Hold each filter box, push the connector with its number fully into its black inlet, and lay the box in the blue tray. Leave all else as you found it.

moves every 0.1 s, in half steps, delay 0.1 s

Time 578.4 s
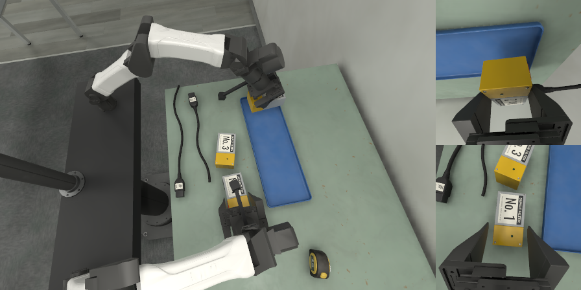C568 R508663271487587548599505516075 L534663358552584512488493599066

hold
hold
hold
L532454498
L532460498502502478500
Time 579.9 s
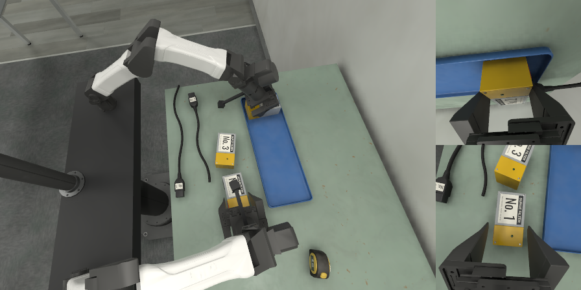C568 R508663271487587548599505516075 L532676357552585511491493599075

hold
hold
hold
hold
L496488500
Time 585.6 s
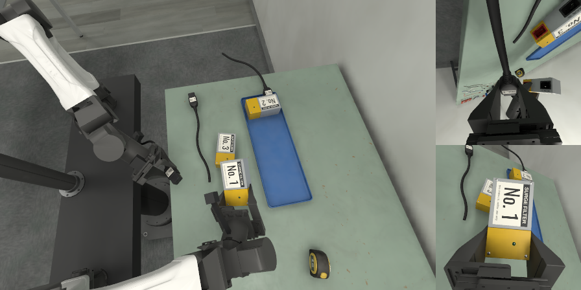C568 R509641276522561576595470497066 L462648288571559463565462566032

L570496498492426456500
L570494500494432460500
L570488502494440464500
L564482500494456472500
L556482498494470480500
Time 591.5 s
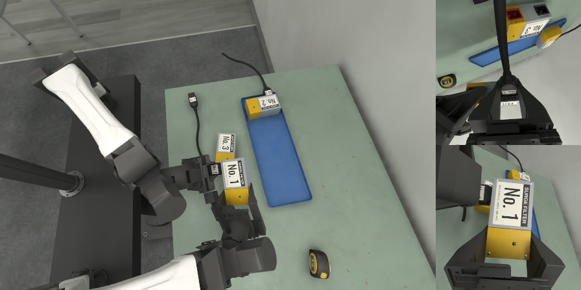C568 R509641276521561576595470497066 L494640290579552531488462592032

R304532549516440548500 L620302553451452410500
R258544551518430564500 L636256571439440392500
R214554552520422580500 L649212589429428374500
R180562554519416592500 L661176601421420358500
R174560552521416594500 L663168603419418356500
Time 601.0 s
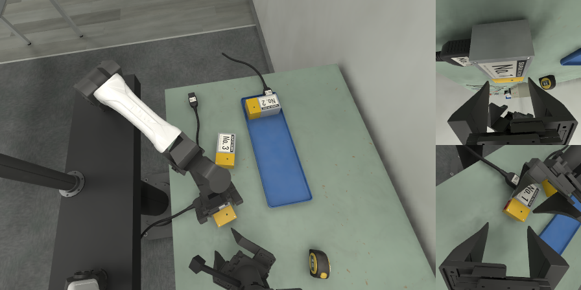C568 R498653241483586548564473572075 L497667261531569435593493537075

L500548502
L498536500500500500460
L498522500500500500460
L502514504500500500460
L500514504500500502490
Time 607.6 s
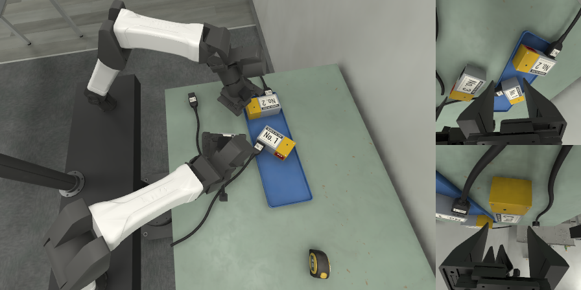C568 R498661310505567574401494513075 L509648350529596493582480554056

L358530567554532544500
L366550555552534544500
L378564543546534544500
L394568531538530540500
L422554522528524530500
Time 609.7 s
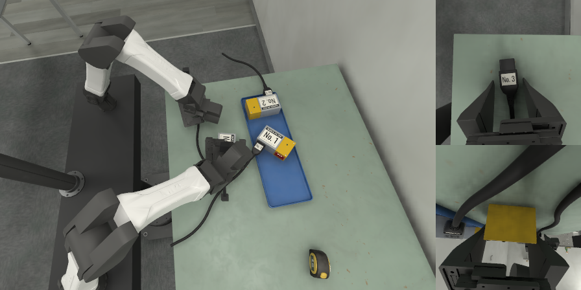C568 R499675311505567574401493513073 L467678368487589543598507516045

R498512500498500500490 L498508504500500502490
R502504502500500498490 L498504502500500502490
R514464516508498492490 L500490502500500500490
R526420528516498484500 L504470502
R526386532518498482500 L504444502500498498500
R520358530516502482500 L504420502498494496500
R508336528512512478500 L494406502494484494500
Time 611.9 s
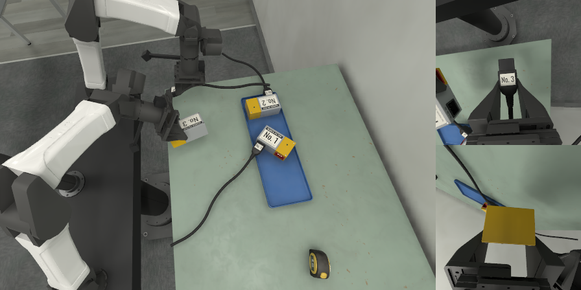C568 R467648321578562507468530590066 L456654364481595476491523597032

L514516476474416518500
L516514476474418522500
L518514476470418524500
L518512476468420526500
L518512476466420528500
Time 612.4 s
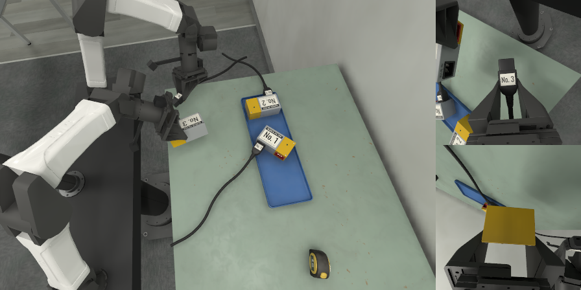C568 R467648321579562507468530590066 L459657359492586450434534567032

L520512476466424530500
L520512476462426532500
L522508476460428532500
R516464506 L522504472462436530500
L524498466466446526500
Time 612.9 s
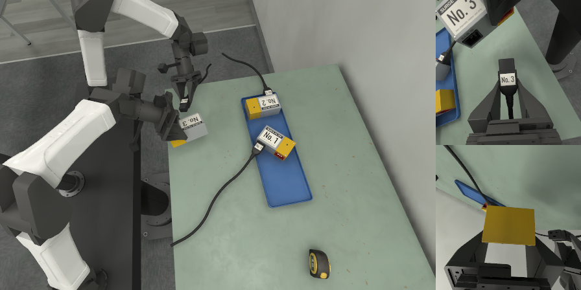C568 R467648321579562507468530590066 L463660355509573432406528518032

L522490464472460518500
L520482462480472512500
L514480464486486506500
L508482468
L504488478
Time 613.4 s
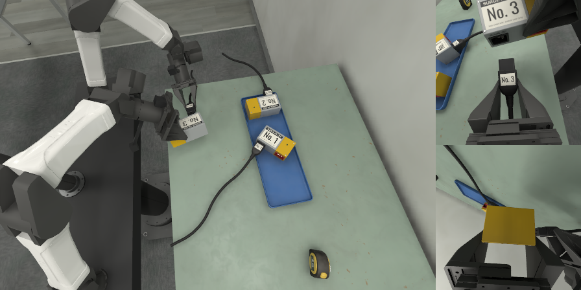C568 R467648321579562507468530590066 L468660347523560424403513480032

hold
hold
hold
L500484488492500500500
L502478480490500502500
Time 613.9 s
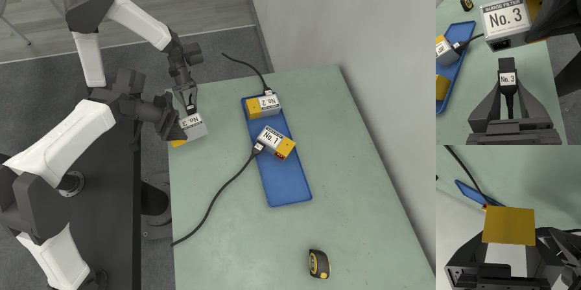C568 R467648321579562507468530590066 L469659345523560423403512480032

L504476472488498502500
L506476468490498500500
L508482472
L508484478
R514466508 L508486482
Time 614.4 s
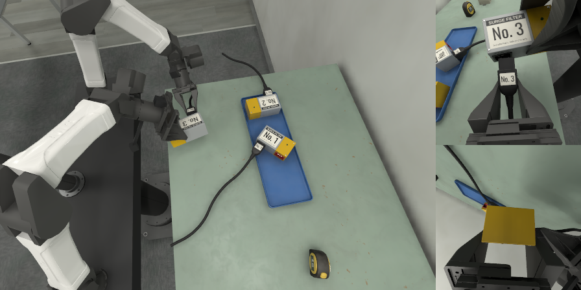C568 R467648321579562507468530590066 L470657341523557421403509478032

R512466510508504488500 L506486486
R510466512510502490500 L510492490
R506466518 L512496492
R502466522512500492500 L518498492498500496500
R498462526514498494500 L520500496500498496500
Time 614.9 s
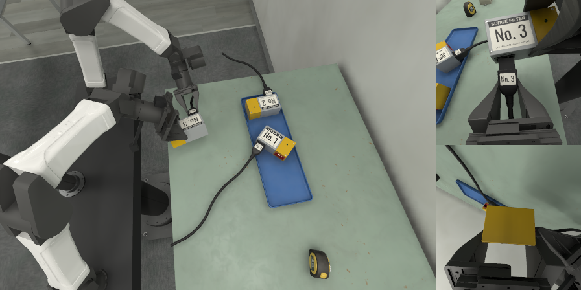C568 R466648321579561507469530590066 L471657339523557421403509478032

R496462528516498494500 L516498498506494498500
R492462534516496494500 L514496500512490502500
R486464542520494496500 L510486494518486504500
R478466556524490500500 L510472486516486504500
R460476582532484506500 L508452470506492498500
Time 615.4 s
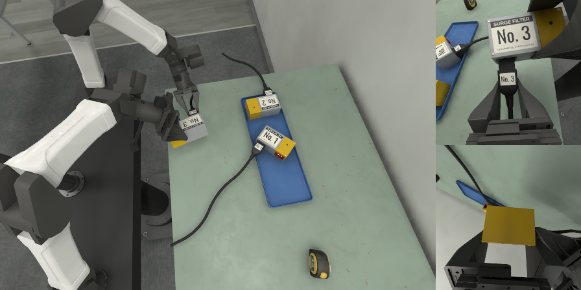C568 R466648321579562507469530590066 L472657339524563426404507474032

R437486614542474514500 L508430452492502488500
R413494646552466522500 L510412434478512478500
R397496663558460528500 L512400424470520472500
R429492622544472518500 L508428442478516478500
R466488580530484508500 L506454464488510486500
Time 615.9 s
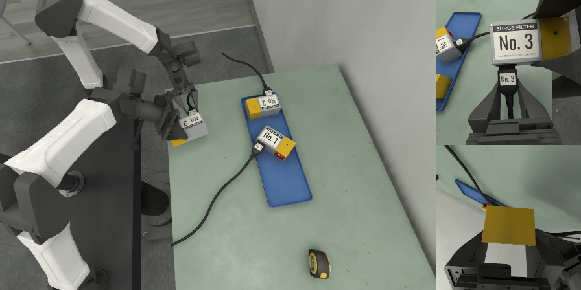C568 R466648323578562509468528590066 L472654337526568431405504468032

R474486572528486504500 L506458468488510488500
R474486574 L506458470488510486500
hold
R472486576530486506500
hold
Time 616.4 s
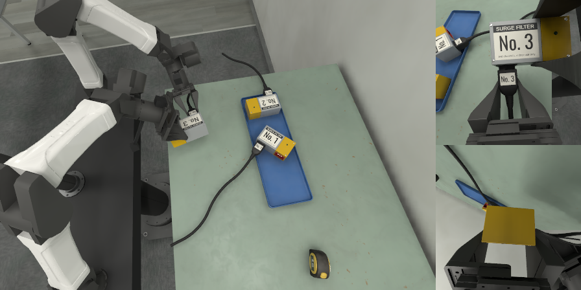C568 R466648322578562508468529590066 L472655337525569432405504468032

hold
R459478594538480508500 L512450462480512482500
R445476616546474512500 L516438452476514476500
R413476654558462522500 L516416434466520468500
R373476693574448534500 L516388416456528462500
R321468733588430547500 L509358394446538454500
R266460771602410559500 L499326374434548446500
R216450810616390571500 L491294356424556438500
R176442846628376581500 L487268344414564432500
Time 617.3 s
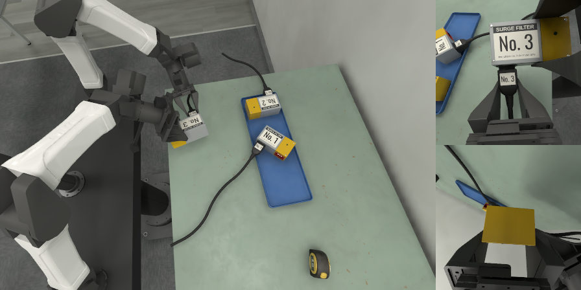C568 R465648322577563510466527590066 L472654335526567431405505469032

R170438852630376583500 L483264342412566431500
R182438838626378581500 L479270346414566435500
R500500500500500500500 L500500500500500500500
hold
hold
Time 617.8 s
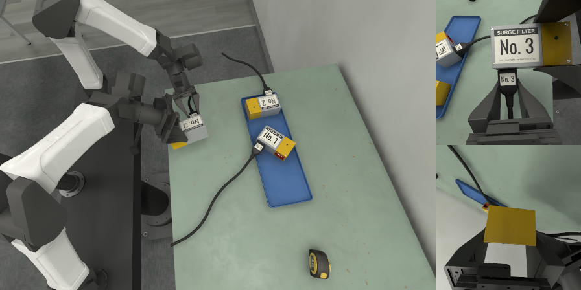C568 R464648321576564512463527589067 L473653333525568431405505470032

hold
R498492530516496504500
hold
hold
R512476496504502496500 L508498508496494500500
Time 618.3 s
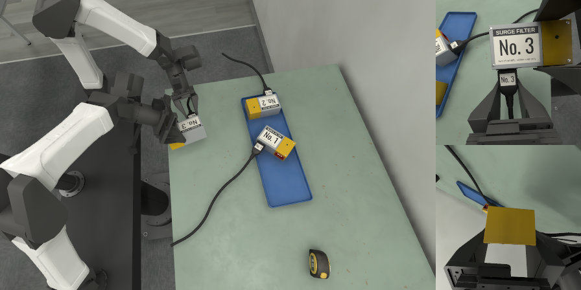C568 R465649320578562508467531589066 L471655334524570433405504470032

R526462476498508488500 L504512514502492504500
R508468502506504492500 L510496502496496498500
R490478532516496498500 L518478490492500490515
R490480538518494500500 L520476488490500488500
R494476534518496498500 L518480492
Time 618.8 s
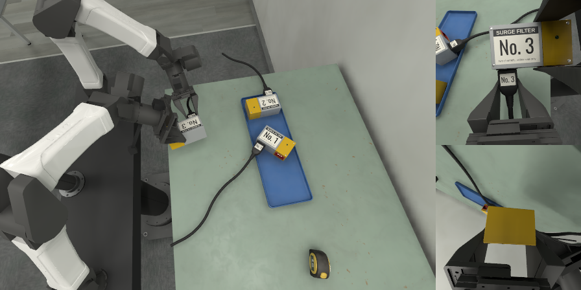C568 R465649320577563509466529589066 L472655334524570433405503470043

hold
L510488498
L508486504
L504482512
L498474524
L494468536498500496500
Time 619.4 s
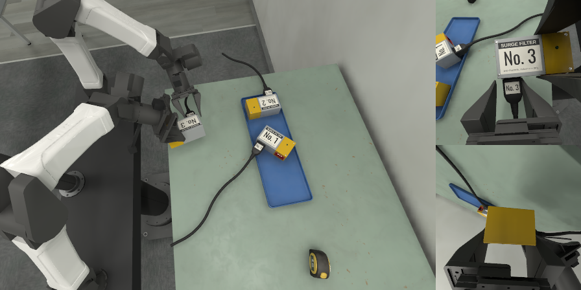C568 R463650322575565511464526589066 L472653335526567431405505469047

L492466544
L492466546
L494470538
L494476526
hold
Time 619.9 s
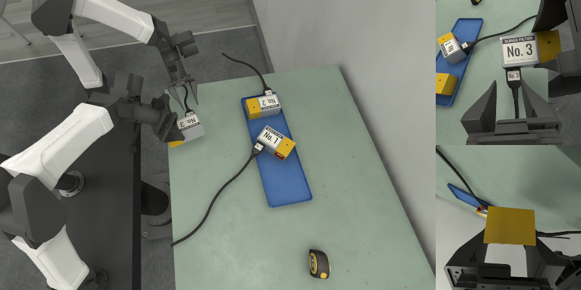C568 R463650322575565512463525589066 L470648343527567431405506469047

L498490506
hold
L502492502498500498500
hold
R508466514 L502490502
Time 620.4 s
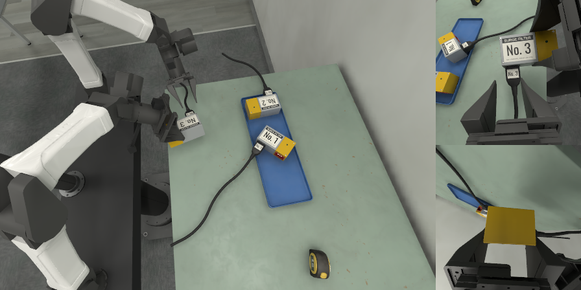C568 R463650322575565512463525589066 L469647344526567430405505469047

R520458506514498490500 L502478510
R536448496516496488500 L500460520500498496500
R556436478520490488500 L498434536
R584426462522486488500 L494412548498496496500
R610422447526480486500 L492406560498492498500
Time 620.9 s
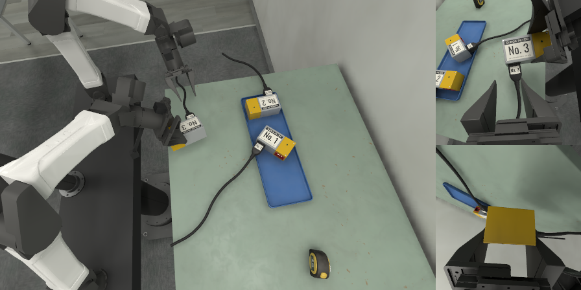C568 R466651319572567518457524587066 L469640348528567431405506468047

R630422443526472484500 L492420564498488500500
R644428447526466482500 L500468554498486500500
R652432455526462480500 L510522536498484502500
R656436461524460478500 L514564510500488500500
R660436459524458478500 L514588488
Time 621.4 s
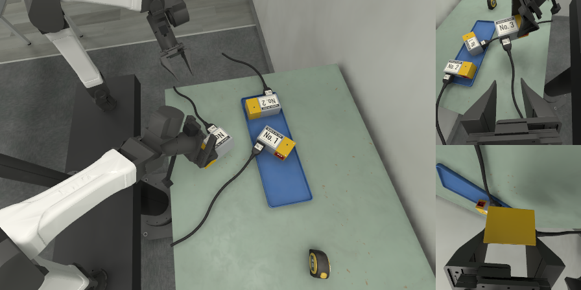C568 R488649305565566537439517577066 L469631359533566433408506460047

R662440459522458478500 L510582480500494502500
R666448459520458480500 L506562480
R672450463520458480500 L502536486
R672450465522458480500
R670452471522458480500
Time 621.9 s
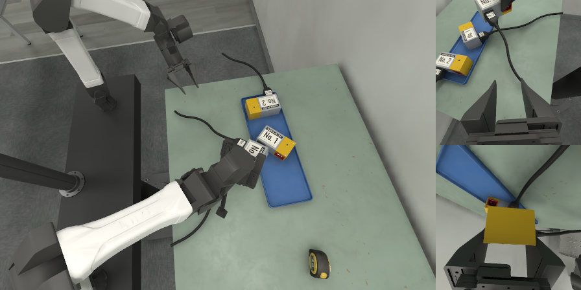C568 R519652292546565561416511553066 L471646356536566435410506456047

R660456477520460480500
R638464483520464482500
R612476487518470484500
R578484492516478488500
R554488500514484488500
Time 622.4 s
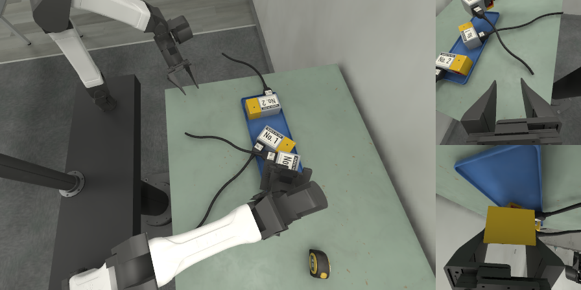C568 R543657286530561573406507533066 L471646356536566435410506456047

R536482508512490488500
R526472516512492486500
R522454522
R524440522
R526434520514494482500
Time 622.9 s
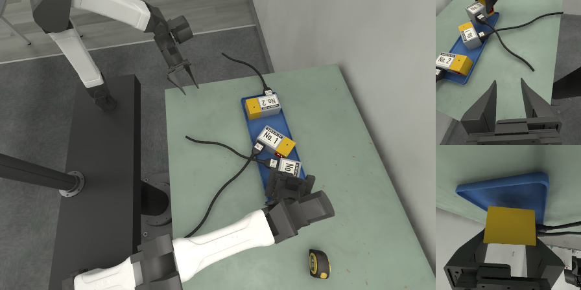C568 R546666283524563574404503529066 L471646356536566435410506456047

R522434524
hold
R522438520
R522440520
R522444522514492484500
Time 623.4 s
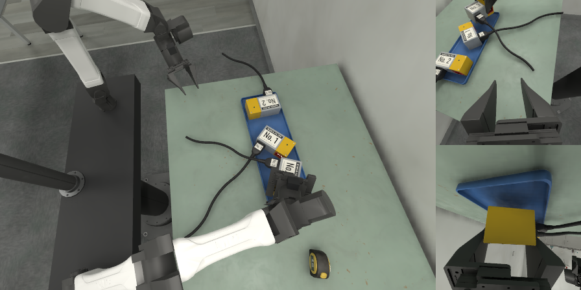C568 R547666283524562574404503529066 L471646356536566435410506456047

R522448524518490484500
R522458526520488486500
R524466526520488486500
R526470524518490486500
R524470520516492486500
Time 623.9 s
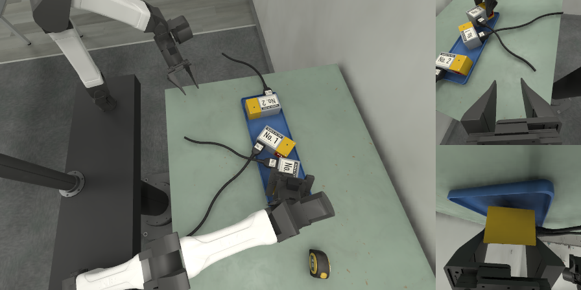C568 R547671284520560577403500526066 L471646356536566435410506456047

R522474516512494488500
R518484512508496490500
R510502508498496492500
R500520502490496494510
R502524496
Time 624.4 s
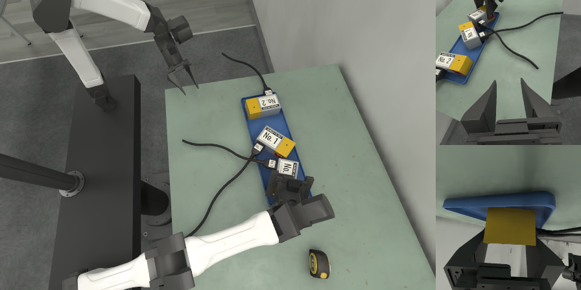C568 R547673285518560578403497524066 L471646356536566435410506456047

R502526496490498496500
hold
R496512500
R494500500
R492490502500498500500
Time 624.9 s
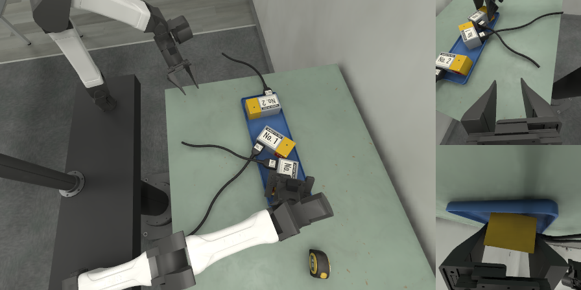C568 R547675284519562576403501524075 L471646356536566435410506456047

R494464500502498498500
R498434498502498494500
R500402486504498490500
R496384466504500490500
R486378436504500492500
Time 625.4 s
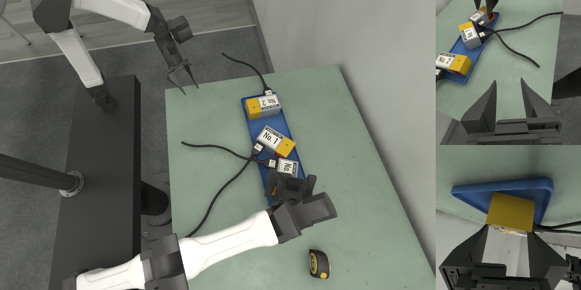C568 R547665282520561577403502523075 L471646356536566435410506456047

R477384410
R463402394502500500500
R451420392
R433444402502500500500
R416464416
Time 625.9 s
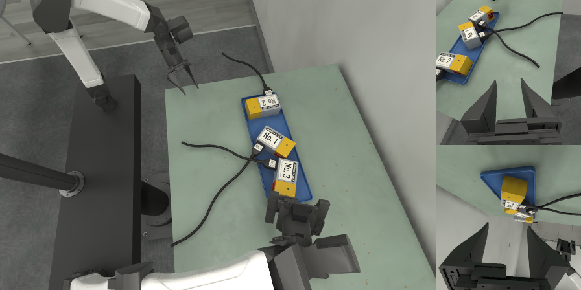C568 R541644262522559577403505524075 L471646356536566435410506456047

R400488431
R396504445
R410512459
R430510474
R458504486
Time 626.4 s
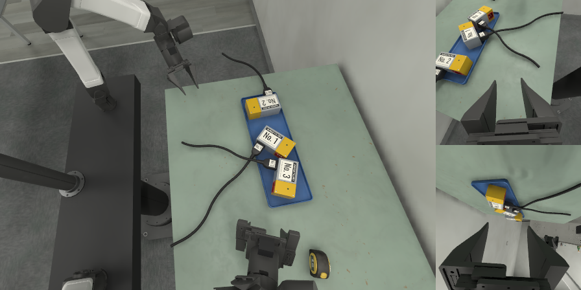C568 R522643249522559578403505524075 L471646356536566435410506456047

hold
hold
hold
hold
hold
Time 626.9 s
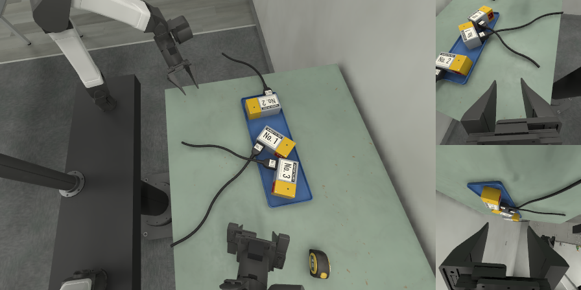C568 R519644248522559578403505524075 L471646356536566435410506456047

hold
hold
hold
hold
hold
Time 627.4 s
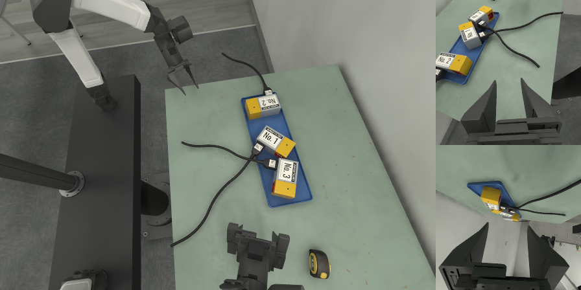C568 R519644248522559578403505524075 L471646356536566435410506456047

done
